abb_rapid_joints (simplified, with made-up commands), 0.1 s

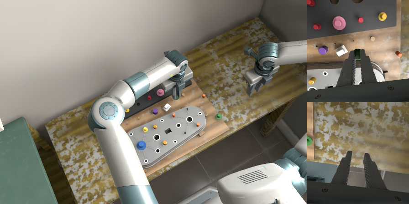R joints -36 116 30 129 101 -70 52, 439 -390 114, 0 0 -100, 0 -100 0, 28. L joints 105 0 -108 81 -72 74 -103, 597 -108 92, 0 0 -100, 0 -100 0, 12. Torso joints 520. Base. Camera 52 203 1292, 42 -16 -89, -48 -87 -8
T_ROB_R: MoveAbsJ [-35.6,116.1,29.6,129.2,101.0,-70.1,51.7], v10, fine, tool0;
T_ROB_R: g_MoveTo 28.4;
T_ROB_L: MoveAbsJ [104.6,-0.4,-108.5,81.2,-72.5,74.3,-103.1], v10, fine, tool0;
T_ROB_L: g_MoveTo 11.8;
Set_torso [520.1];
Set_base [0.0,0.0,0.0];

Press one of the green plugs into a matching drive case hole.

T_ROB_R: MoveAbsJ [-35.7,116.1,29.6,129.2,100.9,-70.0,51.7], v10, fine, tool0;
T_ROB_L: MoveAbsJ [108.0,6.9,-108.3,93.7,-72.5,73.5,-98.6], v500, fine, tool0;
T_ROB_L: g_MoveTo 0.3;
Set_base [-0.1,-0.1,0.0];
